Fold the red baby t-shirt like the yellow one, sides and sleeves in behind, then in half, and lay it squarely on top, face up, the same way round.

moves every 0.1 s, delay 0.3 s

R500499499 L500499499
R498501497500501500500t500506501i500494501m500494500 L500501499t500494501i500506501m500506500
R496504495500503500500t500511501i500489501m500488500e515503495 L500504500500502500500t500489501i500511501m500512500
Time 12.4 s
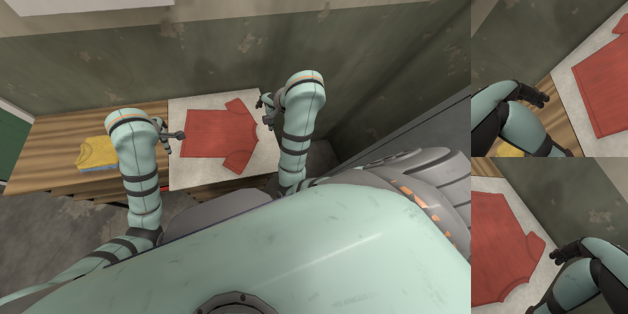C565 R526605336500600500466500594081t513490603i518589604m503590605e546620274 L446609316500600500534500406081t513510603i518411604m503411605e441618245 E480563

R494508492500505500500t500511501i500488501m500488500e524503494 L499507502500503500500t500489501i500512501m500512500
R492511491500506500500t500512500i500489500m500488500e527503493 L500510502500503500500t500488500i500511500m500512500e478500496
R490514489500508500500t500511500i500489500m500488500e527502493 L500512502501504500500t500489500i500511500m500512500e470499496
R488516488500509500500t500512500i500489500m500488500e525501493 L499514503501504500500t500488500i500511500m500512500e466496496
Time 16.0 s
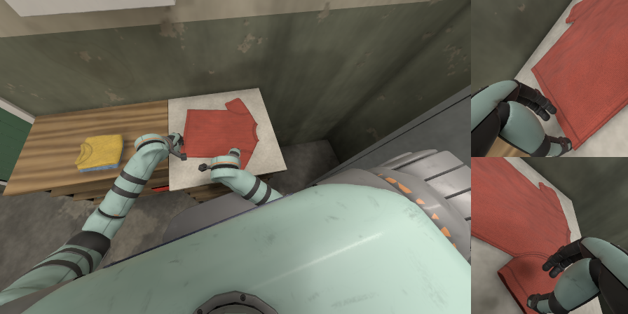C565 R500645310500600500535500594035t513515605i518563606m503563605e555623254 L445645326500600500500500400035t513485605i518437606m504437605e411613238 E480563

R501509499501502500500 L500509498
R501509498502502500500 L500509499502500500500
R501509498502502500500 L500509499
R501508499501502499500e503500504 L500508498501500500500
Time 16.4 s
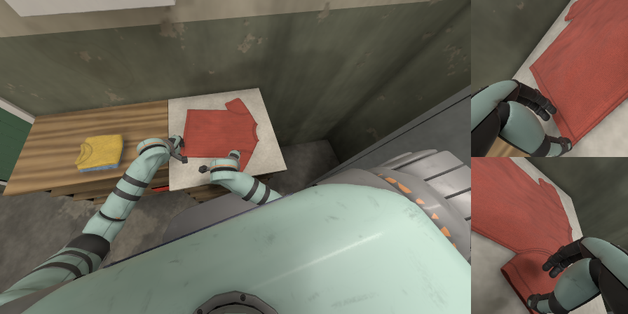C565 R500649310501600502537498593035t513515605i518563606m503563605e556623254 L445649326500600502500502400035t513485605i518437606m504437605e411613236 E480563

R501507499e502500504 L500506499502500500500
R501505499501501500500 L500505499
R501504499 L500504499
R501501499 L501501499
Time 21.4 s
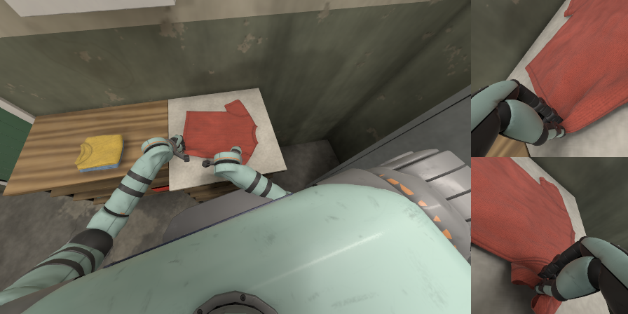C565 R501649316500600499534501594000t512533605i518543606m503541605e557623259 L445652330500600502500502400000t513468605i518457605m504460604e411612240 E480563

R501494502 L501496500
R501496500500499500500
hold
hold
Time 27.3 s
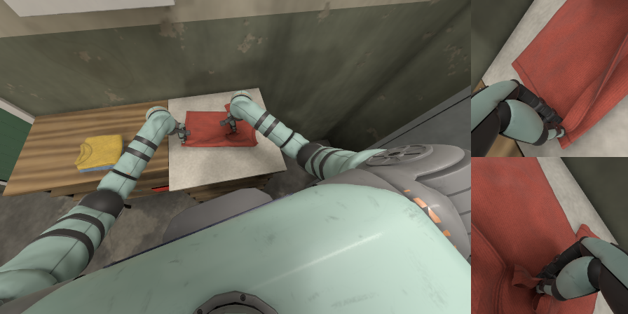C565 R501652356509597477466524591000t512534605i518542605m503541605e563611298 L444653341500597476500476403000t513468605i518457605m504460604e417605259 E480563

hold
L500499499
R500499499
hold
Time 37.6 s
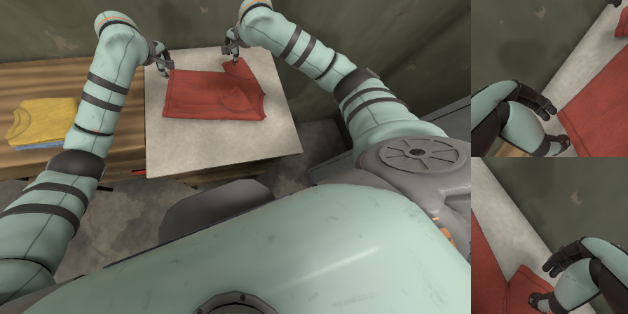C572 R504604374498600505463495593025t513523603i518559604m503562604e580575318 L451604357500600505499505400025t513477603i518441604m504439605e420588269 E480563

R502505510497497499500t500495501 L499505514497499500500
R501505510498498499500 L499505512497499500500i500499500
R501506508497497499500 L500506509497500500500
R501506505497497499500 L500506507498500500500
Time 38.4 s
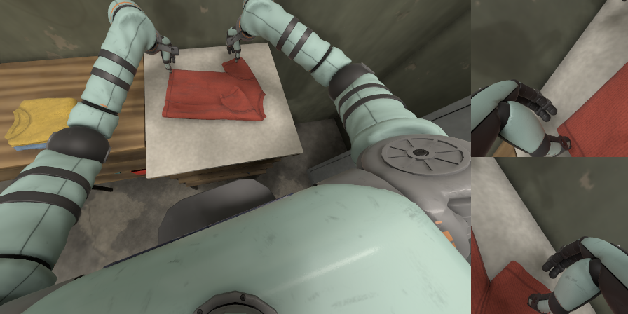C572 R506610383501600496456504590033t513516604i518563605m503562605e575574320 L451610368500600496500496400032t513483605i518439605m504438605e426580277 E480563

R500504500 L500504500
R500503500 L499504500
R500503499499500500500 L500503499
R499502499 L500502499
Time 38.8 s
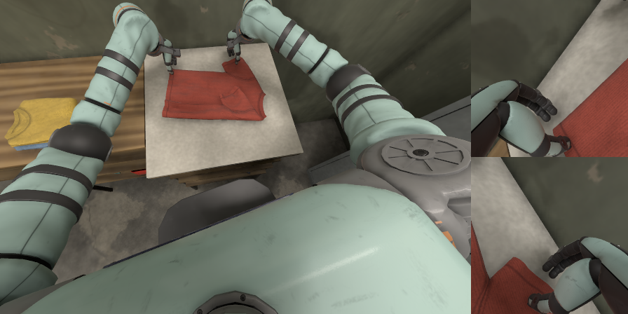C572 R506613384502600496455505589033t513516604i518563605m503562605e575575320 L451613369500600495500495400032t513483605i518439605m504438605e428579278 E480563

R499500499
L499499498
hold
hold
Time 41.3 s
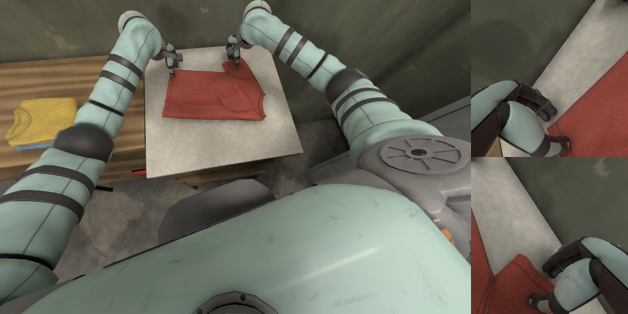C572 R506616384501600497455503589033t513517604i518562605m503562605e575577319 L451616369500600496500496400031t512483605i518439605m504439605e428580278 E480563

R501499497t500504500i500496500m500496500 L499500496t500495500i500504500m500504500
R501499497i500496500m500496500 L499500496i500504500m500504500
R501499497t500503500i500496500m500496500 L499500496t500496500i500504500m500504500
R501499497t500503500i500496500m500496500 L499500495t500495500i500505500m500505500
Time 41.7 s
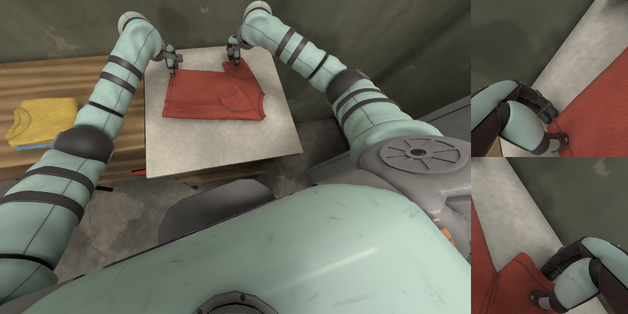C572 R506616383501600497455503589022t513522604i517557605m504557605e576577319 L451616369500600496500496400021t513477605i518443605m504444605e427581277 E480563

R501499496t500503500i500496500m500496500 L499500495t500495500i500505500
R501499496t500503500i500495500m500496500 L499500496t500496500i500505500m500505500
R501499497t500503500i500495500m500496500 L499500496501500500500t500496500i500505500m500505500
R501499497i500495500m500495500 L499500496t500495500i500505500m500505500e496500499
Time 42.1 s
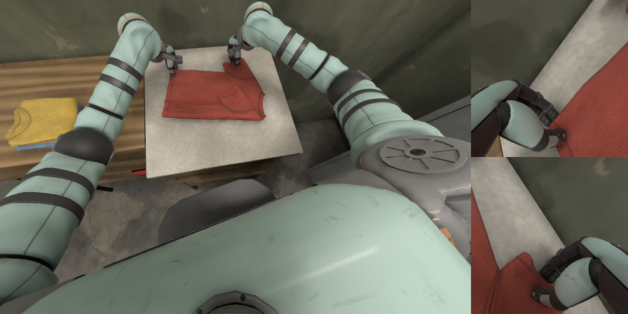C572 R507616382501600497455502589014t513526604i517553605m504552605e577578318 L451616367500600496500496400010t513471605i518448605m504449605e427582276 E480563

R500499497t499503500i500495500m500495500 L499500496i500505500m500505500e495498500
R500499498i500495500m500495500 Lt500495500i500506500m500505500e497498500
Rt500503501i500494500m500495500 Lt500494500i500507499m500506500
Rt500503500i500494499m500495500 Li500507498m500506499
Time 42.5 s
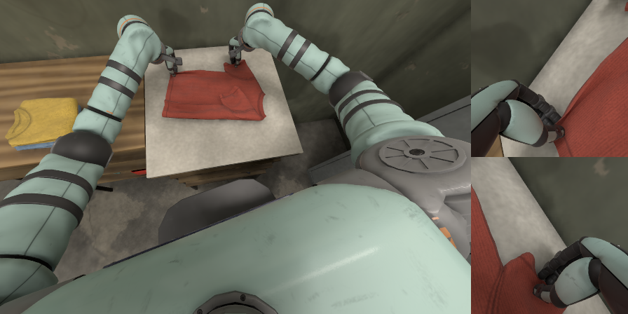C572 R507616381500600498455502589005t513530604i518547606m504547605e578578318 L451616366500600497500497400001t513467605i518453606m504454606e425583276 E480563

Rt500504500i500494498m500495500 Li500506498
Rt500506499i500494498m500494499 Lt501480492i498514494m500507496
Rt500508497i499494498m500497498 Lt504464482i496525487m501513492
Rt503524489i498484492m501492494 Lt506455471i495531481m501517490
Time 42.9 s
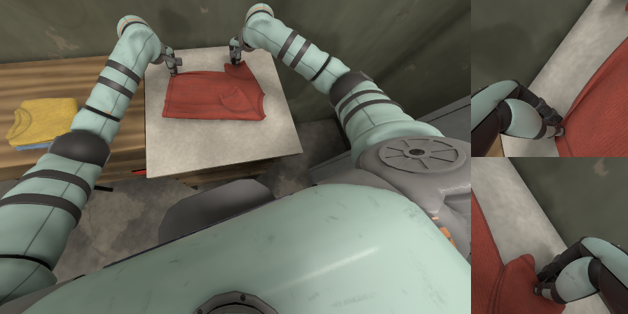C572 R507616381500600498455502589000t513531605i518543606m503543606e578578318 L451616366500600497500497400000t513467606i519455606m504457607e425582276 E480563

Rt505537478i496474485m501487491
Rt506540474i497472482m501485491
Lm501513491
hold
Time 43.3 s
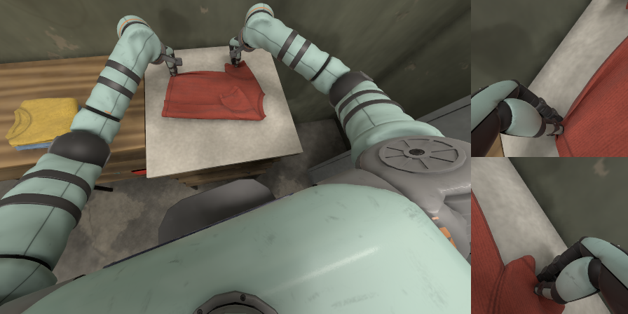C572 R507616381500600497455502589000t512532604i518541605m504541605e578578318 L451616366500600497500497400000t513464605i519456606m504461605e425583276 E480563

Ri496474483
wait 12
R499497498 L499499498
R499495497501501500500 L499498498
R500492496 L499496497
R500490495501501500500 L500494497501500500500
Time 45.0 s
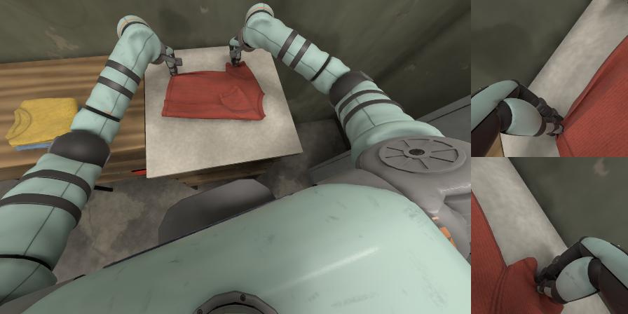C572 R507616381501600497455503589000t511534604i518538604m504542606e578578318 L451616366500600497500497400000t513464605i519456606m504461605e425583276 E480563

R499489495 L500494497
R499489495500502500500 L499493496501500500500
R500489494 L499493496501500500500
R500488493500502500500 L500493497501500500500
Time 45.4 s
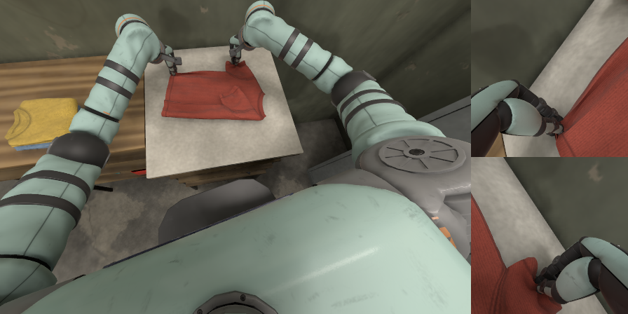C572 R507613379500600499456501590000t511534604i518538604m504542606e579577318 L451614365500600497500497400000t513464605i519456606m504461605e424583275 E480563

R499487492501502500500 L500493497501500500500
R499487491501502500500 L499494496501500500500
R500487490501503500500 L500494495502500500500
R500487489501504501500 L500494495503500500500
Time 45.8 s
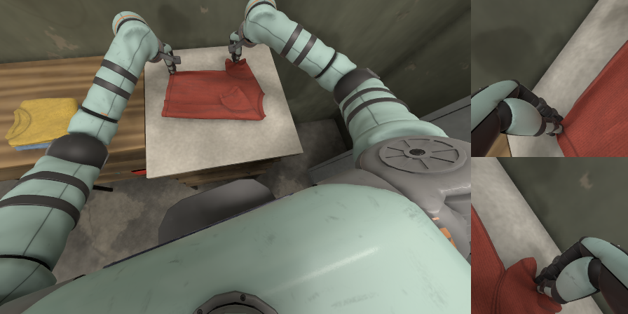C572 R507608377500600499459501591000t511534604i518538604m504542606e580575318 L451612364500600499500499400000t513463605i519456606m504461605e423583274 E480563

R500487488501504501500 L499495495503500500500
R499487486502503500500 L499496495503500500500
R499487485502504500500 L500495495503500500500
R500488484502504501500 L500496494503500500500
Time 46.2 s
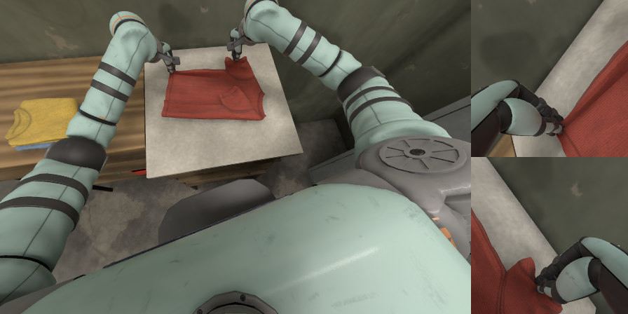C572 R507603372499600501464499593000t511534604i518538604m504542606e582574318 L451610363500600502500502400000t513463605i519456606m504461604e422585273 E480563

R500489483502504501500 L499497494503500500500
R499491483502505501500i497477485 L500497494504500500500
R498492482502505501500 L500497494504500500500
R499492481502505500500 L499497494504500500500
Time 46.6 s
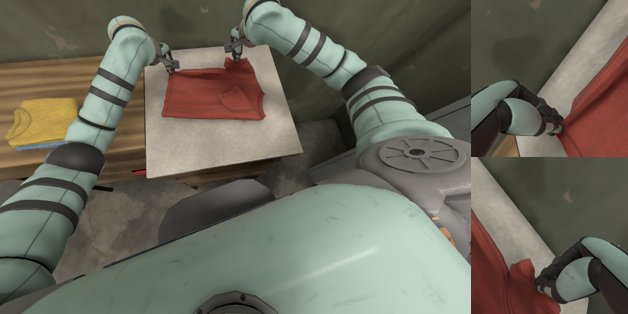C572 R507598366498600505470495595000t511534604i518537604m504542606e584573318 L451609361500600507500507400000t513463605i519456606m504461604e420587270 E480563

R499494481503505500500t508538475i497477484m501484490 L499497493505500500500
R499496481503505500500 L500498493505500500500
R499499481502505500500 L500499494504500500500
R499502482502506501500 L500500494504500500500
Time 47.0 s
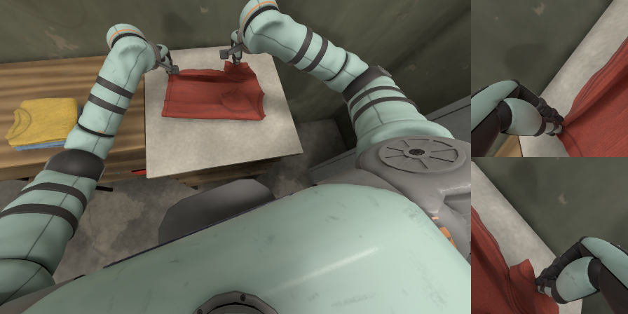C572 R507596358498600509477491597000t511534604i517537604m504542606e584573317 L451608359500599514500514401000t513463605i519456606m504461605e418590267 E480563

R499505483502506500500 L499501494504500500500
R499507483502506500500 L499501494504500500500
R499508484502506500500 L499501495504501500500
R499507486502505500500 L500502495504500500500
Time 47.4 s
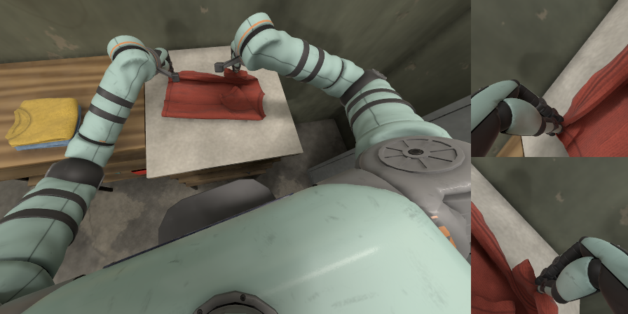C572 R506597351498599513486487598000t511534604i517537604m504542606e583576317 L451609357500598520500520402000t513463605i519456606m504461605e416593264 E480563

R499508487502505500500 L500501495504500500500
R499510488502504500500 L500501495503500499500
R500510490501504500500 L500502496503500500500
R499509491501504500500 L500501496503500500500
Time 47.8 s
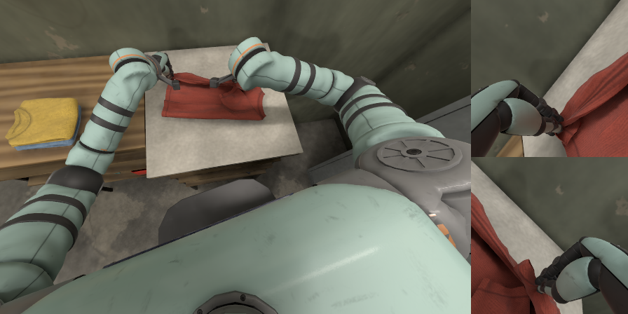C572 R506601345499599516494484598000t511535604i517537604m504542606e580581315 L451610356500596526500526404000t513462605i519456606m504461605e415596260 E480563

R499509492501503500500 L500502496502500500500
R499507493501503500500 L500502497502500500500
R500506495 L500500498
R500506496500502500500e499502500 L500500498
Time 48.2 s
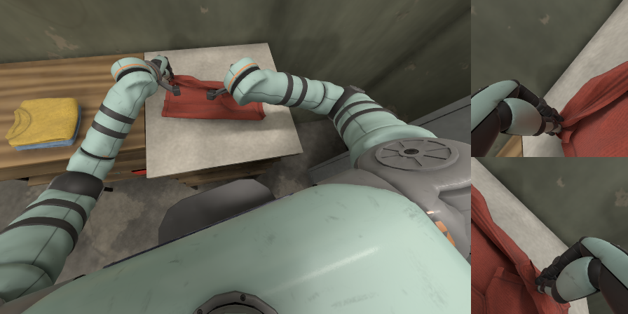C572 R506606341499598518499482598000t511535604i517537604m503542606e579586313 L451611355500595530500530405000t513462605i519456606m504460605e415598258 E480563

R500505496500502500500 L500501498
R499504497 L500501498
R499503498500501500500
R500502498 L500499498
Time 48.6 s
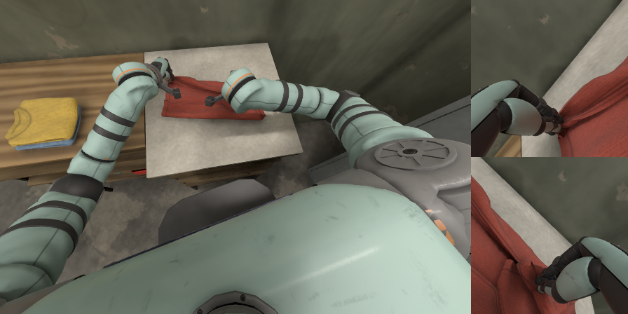C572 R506609340500598519503481598000t511535604i517537604m503542606e578587312 L451612354500595531500531405000t513461605i519456606m504460605e415598257 E480563

hold
hold
L499499499
hold
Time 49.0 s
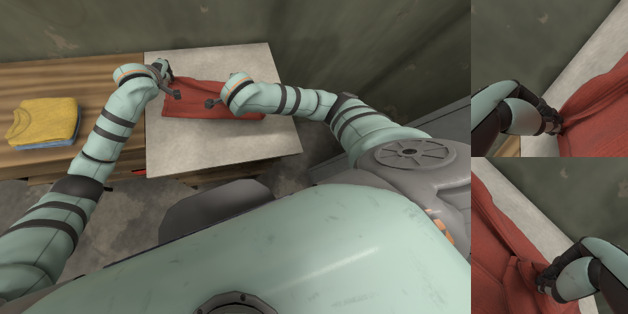C572 R506611339500598518503482598000t511535604i517537604m503542606e578588311 L451612354500595531500531405000t513461605i519456606m504460605e415599256 E480563

L500499499
hold
L500499498499500500500
R500499498 L500499498498500500500
R500500498499501500500 L500499498497500500500
R500501498498501500500 L500499497496500500500
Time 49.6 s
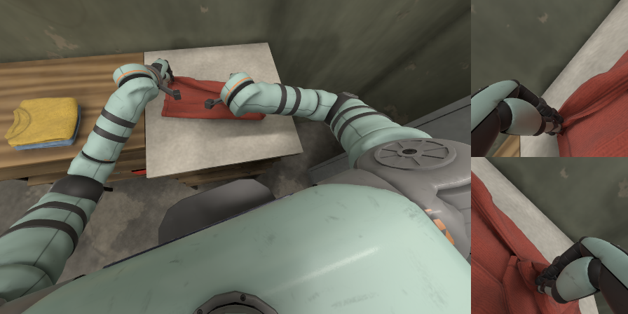C572 R506611339500598518503482598000t511535604i517537604m503542606e578588311 L451613354500595531500531405000t513461605i519456606m504460605e415599256 E480563

R500501498498500500500 L500499496496500500500
R500501498 L500500496495500500500
R500501498499500500500 L499500497495500500500
R500500498498500500500 L499499497496500500500
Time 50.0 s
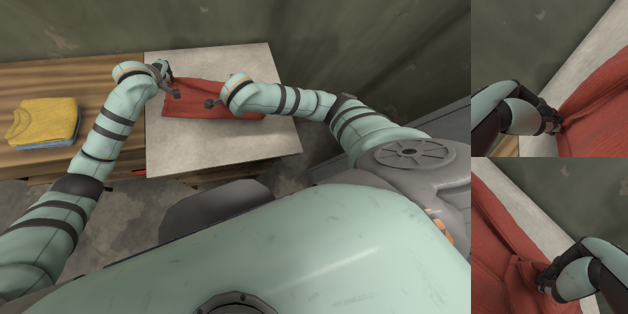C572 R506611339500599516504484599000t511535604i517537604m503542606e578589311 L451613353500597526500526403000t513461605i519456606m504460605e415598257 E480563

R500500498 L500499497497500500500
R499500498499500500500 L500500498497500500500
hold
hold
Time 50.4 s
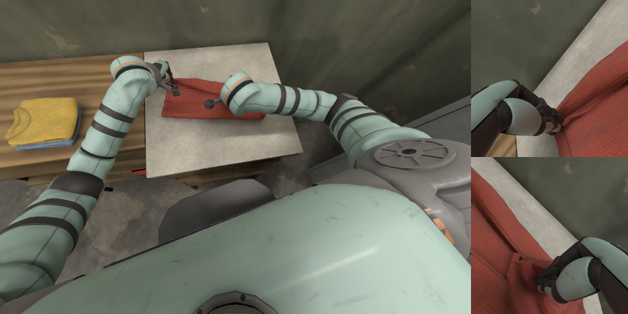C572 R506612339500599514504486599000t511535604i517537604m503542606e578589311 L451614351500598519500519402000t513461605i519456606m504460605e415597259 E480563

hold
hold
R500498497498500500500t507534479i497480487m501487491 L499498497498500500500t505464478i495527485m501510493
R500498496496500500500t504515493i500498498m500501497 L499498496496500500500t502486492i498509495m500496498
R500498496496500500500t502489501i501519502m500514500 L500498496495500500500t500514500i499487500m500481501
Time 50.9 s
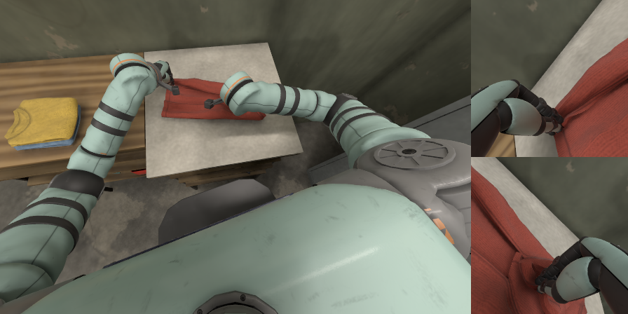C572 R506613338500599513503487599000t511535604i517537604m503542606e578589311 L451614351500599517500517401000t513461605i519456606m504460605e416597259 E480563

R500498496496500500500t502477501i501525502m500522500 L501497496495500500500t500526500i500479499m500478501
R500497496495500500500t503474501i500526500m500520499 L501497496495500500500t501529500i499477499m501481500
R500497496495500500500t501483500i499516499m500512499 L500498496495500500500t500519500i499485499m500488500
R500498496496500500500t500494500i499506500 L500498496495500500500t500507500i499495500m500495500
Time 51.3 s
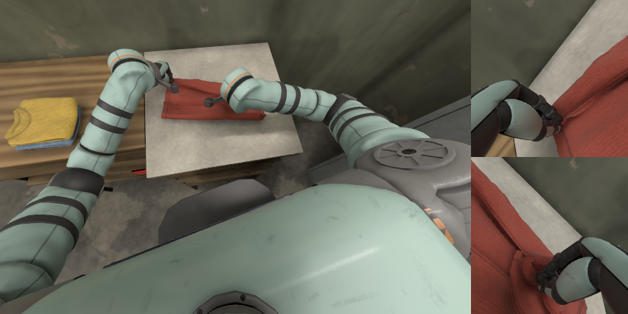C572 R506612337500600507503493600012t512528604i519551606m503554606e577589311 L451614350500599510500510401011t512470604i519447606m503445606e416596260 E480563

R500498496496500500500t499500500m500500501 L500497497495500500500i500501500
R500498495496500500500i500499500m500499500 L500497497495500500500t500499500i500502500
R500497495496501500500t500501500 L500498496495500500500
R499497496495501500500 L500498496495500500500
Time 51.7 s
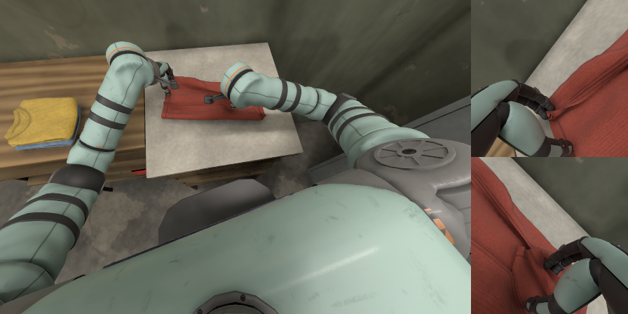C572 R506612335500600500503500600042t513512604i518566606m503566605e577589311 L451613348500600502500502400042t513488605i518433605m503434605e417595262 E480563

R499498496495500500500 L499498496495500500500e499493505
R500498496496500500500 L500498496495500500500
R500497496496500500500 L500498496495500500500
R500498496496500500500e501494505 L500498496495500500500
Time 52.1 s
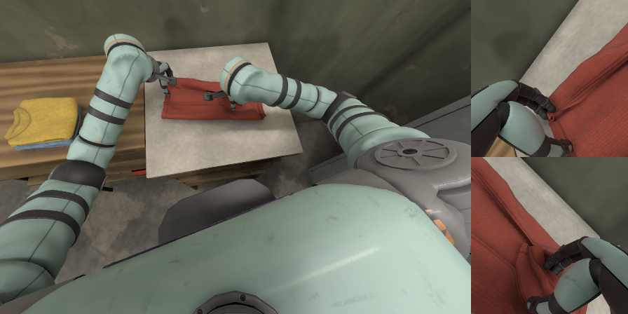C572 R505612334500600493504507600040t513513604i518565605m503565605e576588312 L450613347500600494500494400040t513487604i518434605m503434605e417593264 E480563

R500498496496500500500e502492506 L500498496495500500500
R500498497497500500500e501495503
Re500499501
hold
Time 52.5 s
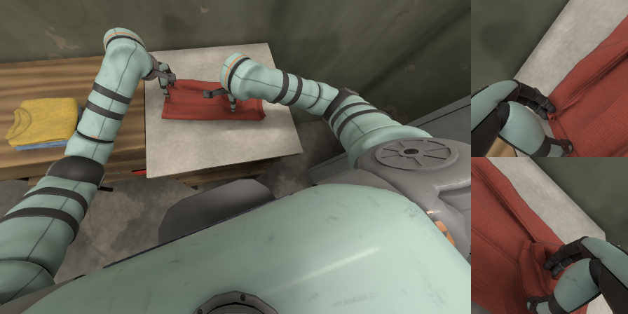C572 R506612332500599487504513599040t513513604i518565605m503565605e577585313 L451613345500599486500486401040t513487604i518434605m503434605e418592266 E480563

hold
hold
R499498497
R499498496 L500498498
R498498495499499500500 L500498497499500500500
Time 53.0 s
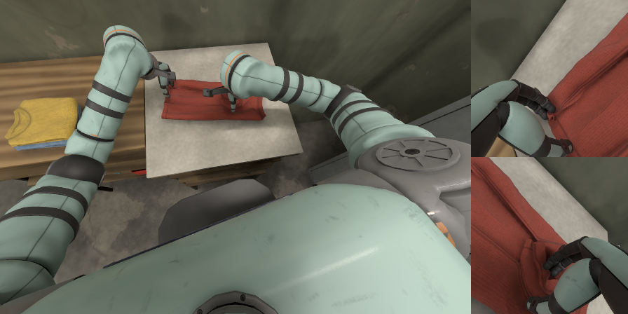C572 R506612332500599486504514599040t513513604i518565605m503565605e577585314 L451613345500599486500486401040t513487604i518434605m503434605e418591266 E480563

R498498494e500494503 L499498496
R498498493e501491505 L500498496
R498498492499499500500e500492505 L500498496499500500500
R498499491e499496504 L500499495
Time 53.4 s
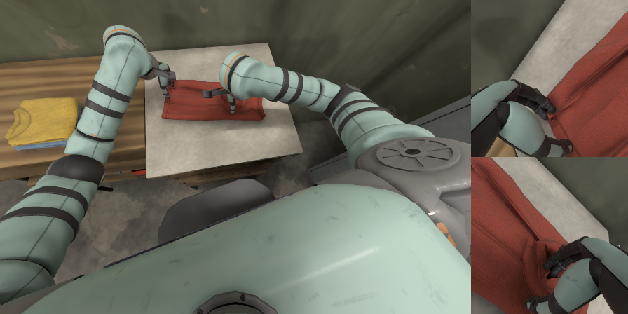C572 R505612330500599485503515599040t513513604i518565605m503565605e577584315 L450613344500599485500485401040t513487604i518434605m503434605e418592266 E480563

R498498492499499500500 L500499494499500500500
R498498491498499500500 L500498494498500500500
R499498490e499493504 L501498493
R499497490499499500500e500490506 L501498492499500500500
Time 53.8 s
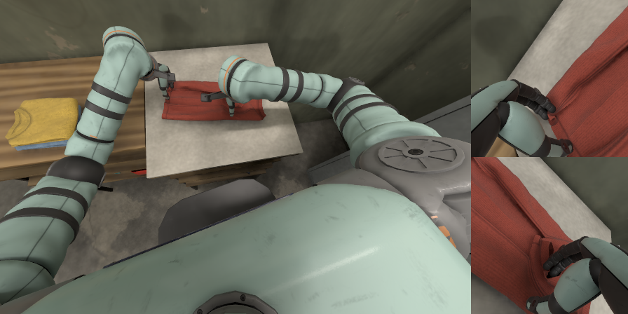C572 R504612327500599483502517599040t513513604i518565605m503565605e576581316 L451613343500599484500484401040t513487604i518434605m503434605e418592265 E480563

R499497490499499500500e499492505 L500498492
R499497489499498500500e499496502 L500498491499500500500
R499497489500496500500e499500500 L501497490
R499495490501493500500 L502495490500501500500
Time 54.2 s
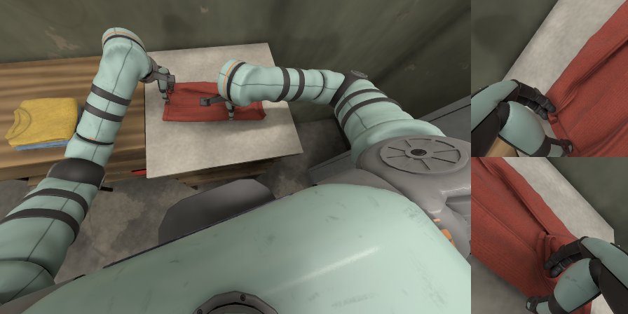C572 R504611323500598482500518598040t513513604i518565605m503565605e576577319 L451613340500598482500482402040t513487604i518434605m503434605e417593264 E480563

R500494492502491501500 L502494490501503500500
R502492496504488501500 L503492491502505500500
R504490499506485502500 L505491492504507500500
R506488500506485502500 L506489493504508499500
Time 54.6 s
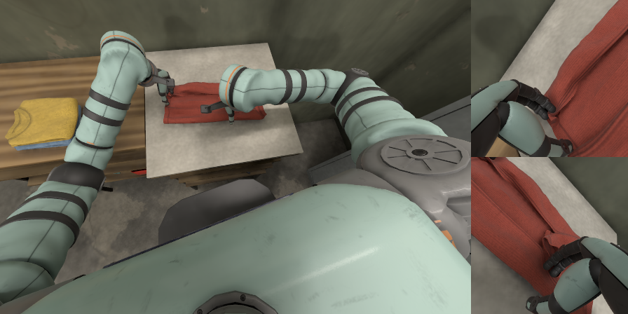C572 R503610319501599483491517598040t513513604i518565605m503565605e577577318 L452612336500598482498482402040t513487604i518434605m503434605e416594263 E480563

R508487501505486501500 L507488494504508499500
R509487502504486501500 L507488495504507500500
R510487503504487502500e519502489 L507488496503507500500
R510488503504489501500e518500490 L507488497503506499500
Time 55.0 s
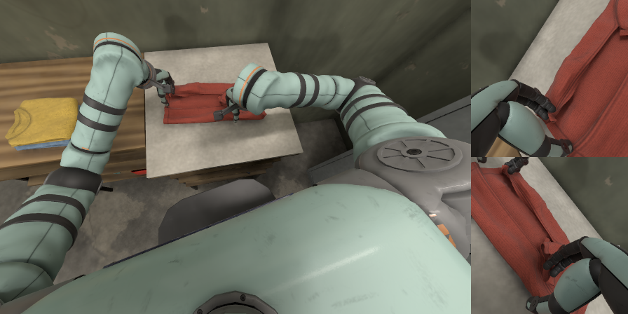C572 R506606320502600492468509595040t513513604i518565605m503565605e584579315 L454608333499599488486488402040t513487604i518434605m503434605e415595261 E480563

R509488502504491501500e515499491 L506489497503505499500
R507489501503492501500e509511487 L505490497502504499500
R507492501502494501500e502523483 L504492498502503500500
R505495501501497500500e499518488 L502495499501502500500
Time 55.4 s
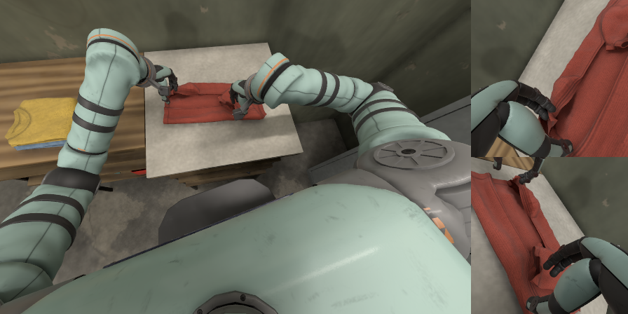C572 R510601322500600498452502588040t513513604i518565605m503565605e592579310 L457603332498600493477493403040t513487604i518434605m503434605e414594261 E480563

hold
hold
hold
L500498498
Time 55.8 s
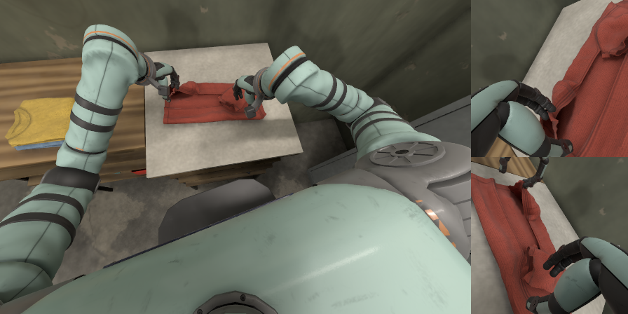C572 R512599323500600499447501585040t513513604i518565605m503565605e592585306 L458601332499600495474495404040t513487604i518434605m503434605e414594262 E480563

hold
L498500499500499500500
L496501499499497500500
L495502499498496500500
L495502500498495501500
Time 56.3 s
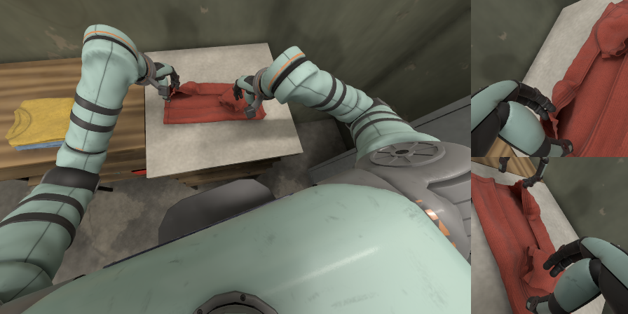C572 R512599323500600499447501585040t513513604i518565605m503565605e592585306 L458601332499600495474495403040t513487604i518434605m503434605e414594262 E480563

L494503500498494501500
L493504499497494500500
L492506499497493500500
L493506500497492501500
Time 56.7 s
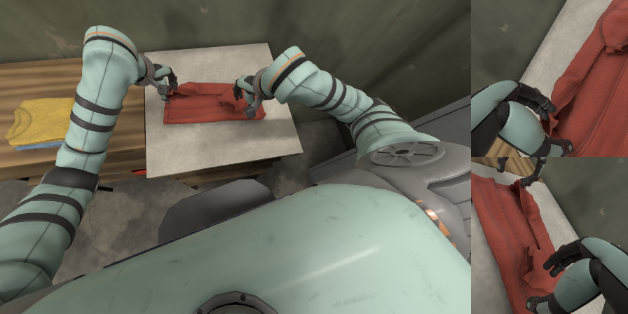C572 R512599323500600499447501585040t513513604i518565605m503565605e592585306 L456603332498600492481492402040t513487604i518434605m503434605e414594262 E480563

L493506500497492501500
L494506500497493500500
L494507499497493500500
L495506499498493500500
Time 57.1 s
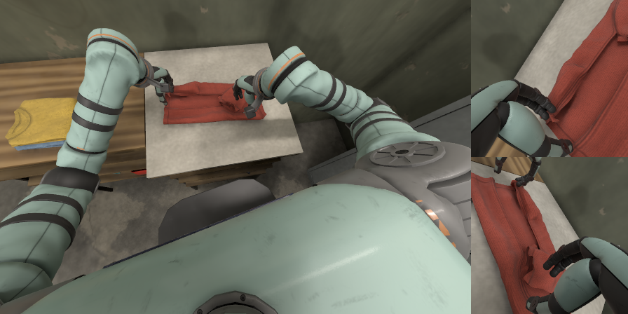C572 R512599323500600499447501585040t513513604i518565605m503565605e592585306 L453606333499599487492487401040t513487604i518434605m503434605e414594262 E480563

L496506500499494500500
L497505500499495500500
L497504500499496500500
L498503499499497500500
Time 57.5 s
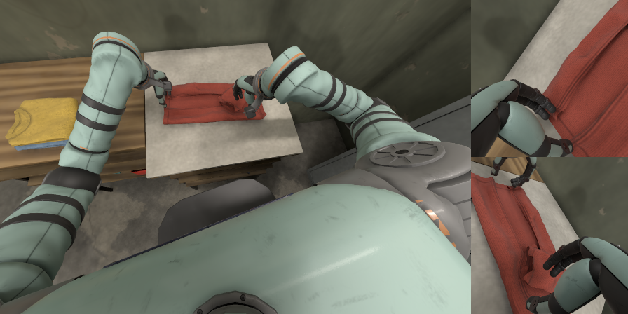C572 R512599323500600499447501585040t513513604i518565605m503565605e592585306 L451610333501598483503483402040t513487604i518434605m503434605e415595261 E480563

hold
hold
hold
hold
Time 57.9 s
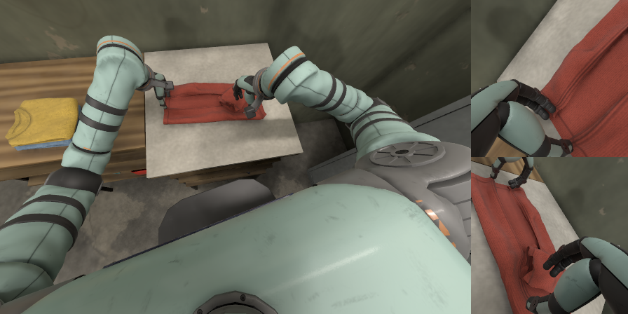C572 R512599323500600499447501585040t513513604i518565605m503565605e592585306 L450612333502598481508481402040t513487604i518434605m503434605e415595261 E480563

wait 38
L500496499501501500500
L500493499502502500500
L499489498503504500500
L500487498503505500500
L500486498504505500500
L500485499504506500500
